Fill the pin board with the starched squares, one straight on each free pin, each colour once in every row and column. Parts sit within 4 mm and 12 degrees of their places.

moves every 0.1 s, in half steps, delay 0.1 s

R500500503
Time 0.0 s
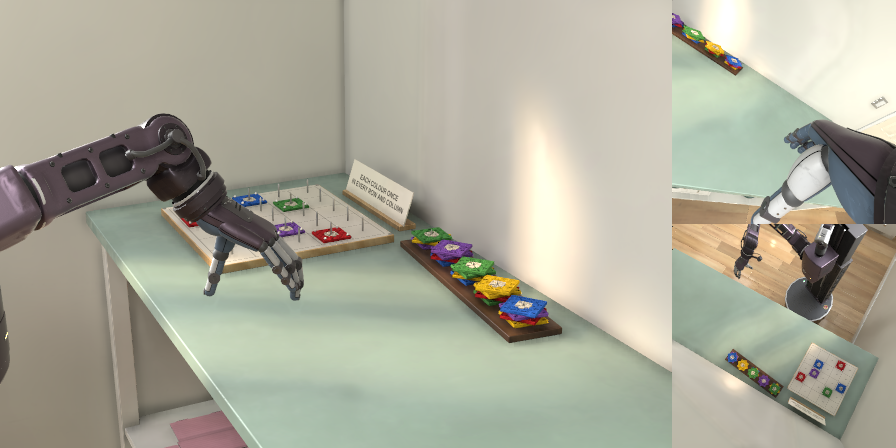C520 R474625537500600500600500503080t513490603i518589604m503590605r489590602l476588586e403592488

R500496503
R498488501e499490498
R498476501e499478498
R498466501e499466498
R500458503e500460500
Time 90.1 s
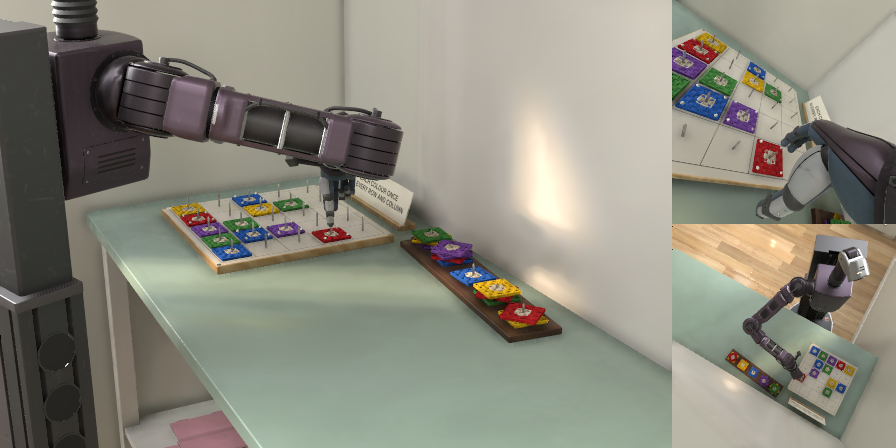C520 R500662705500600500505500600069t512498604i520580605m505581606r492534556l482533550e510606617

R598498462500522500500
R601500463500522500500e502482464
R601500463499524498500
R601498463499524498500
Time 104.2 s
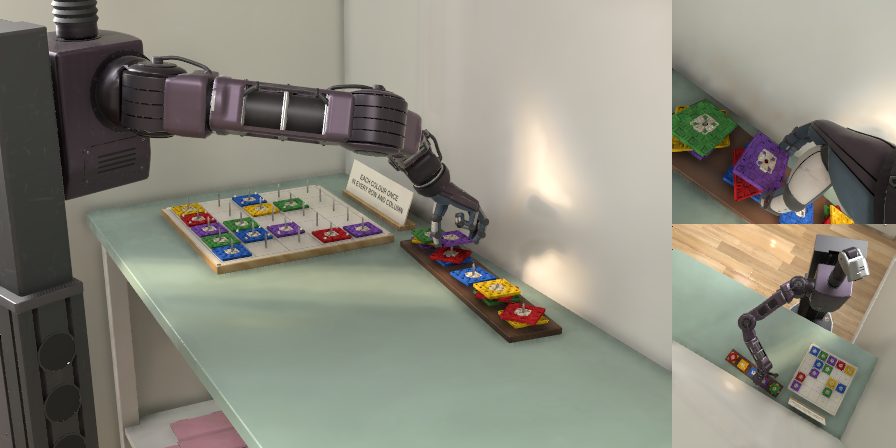C520 R549666683500600500595500532055t512506604i520572605m505574605r492534550l482534546e512596614

R448478534500476500500
R431480544501470502500
R420488549501464502500
R413494554501460502500e501496522
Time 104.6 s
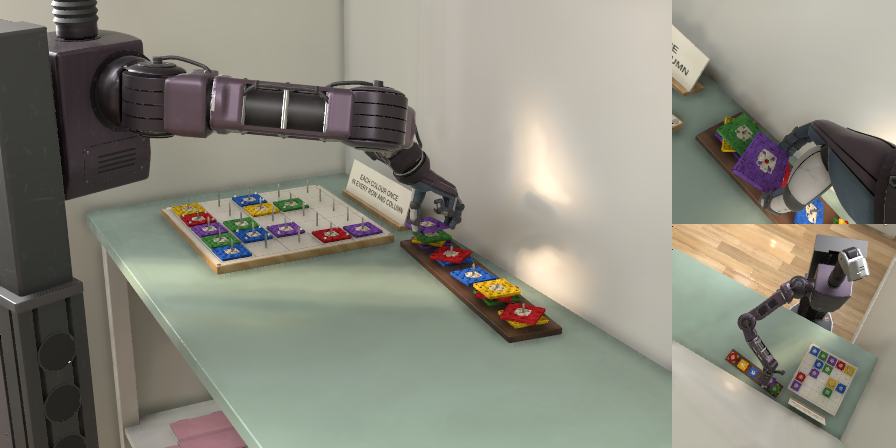C520 R536662692500600501586500551055t512506604i520572605m505574605r492534550l482534546e512595616

R413498554500462500500e500498527
R413500554501462502500e499500533
R413500554501460502500e498500536
R413500554501460502500e497498541
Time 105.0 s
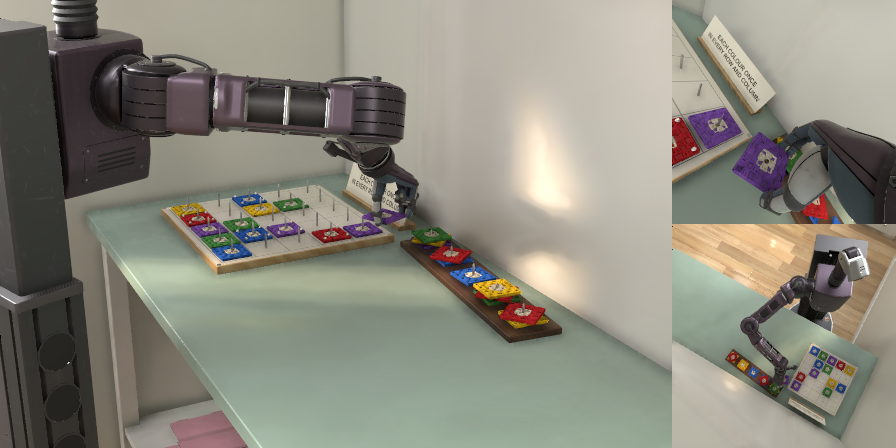C520 R518662704499600501568500573055t512506604i520572605m505574605r492534550l482534546e512595623

R413498554501460502500t502507500i499497500r500501499l500500499
R412498555501460502500
R413498557501462502500
R412500555501462502500
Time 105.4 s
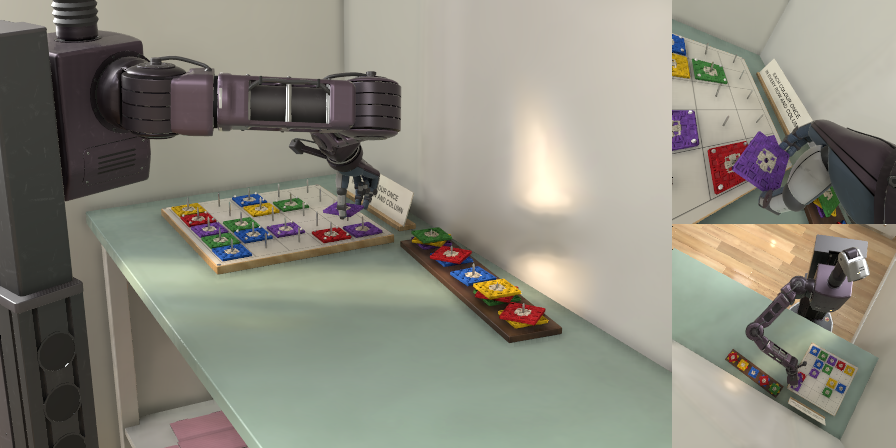C520 R501662715498600501545500589055t514506604i520572605m505573605r492535549l482534545e510595633

R412500555500460500500e484496560
R415498553500460500500t499507500e481492563
R412498555501460502500e475492569
R412498555500460503500
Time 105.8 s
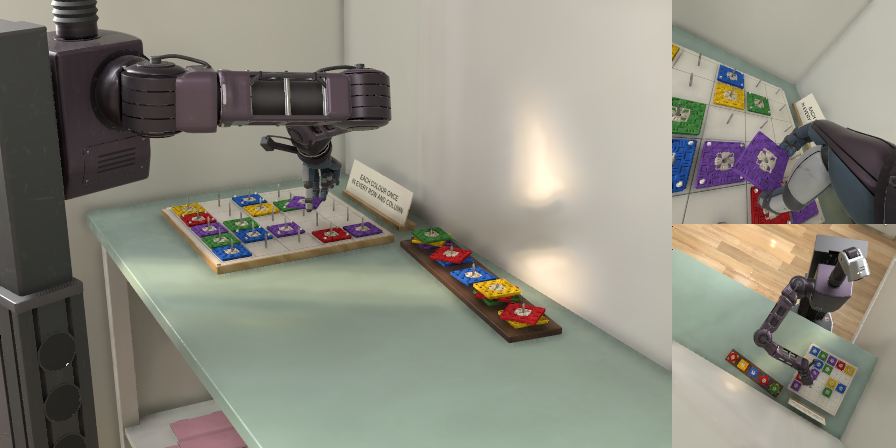C520 R483662727497600500517501598055t513506604i520572605m505573605r492535549l482534545e506594646

R412498555500460503500
R412498555501460502500
R413502554501462502500
R413504554501462502500
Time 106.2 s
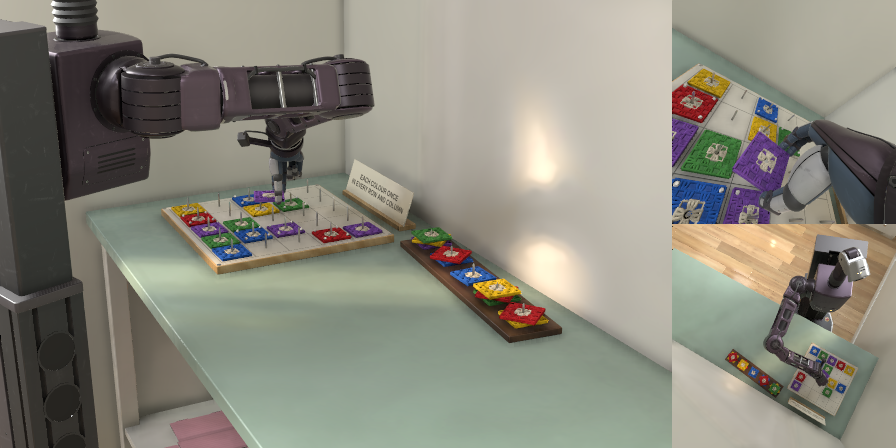C520 R465662739496600499489501599055t513506604i520572605m505573605r492535549l482534545e499594661

R421508551500464500500e449502563
R432510543500470500500e452506553
R447514532500476500500e460514540
R463516521501484502500
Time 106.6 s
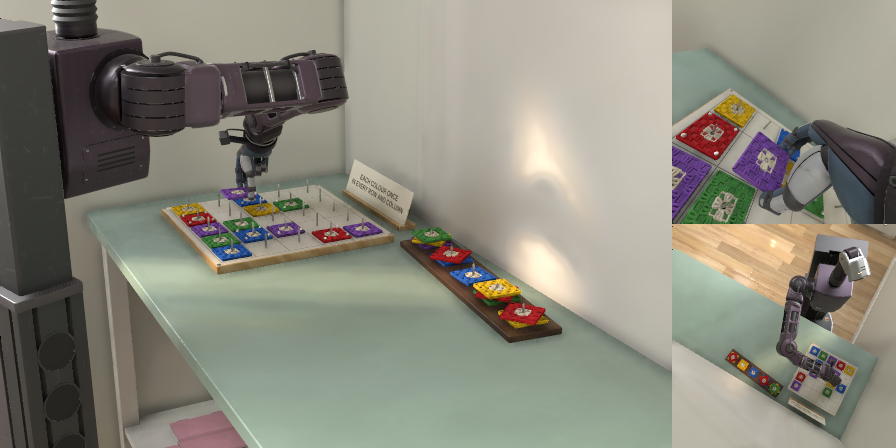C520 R451665748496600497467501594055t513506604i520572605m505573605r492535549l482534545e489595672

R478510511501490502500
R489508505
hold
hold
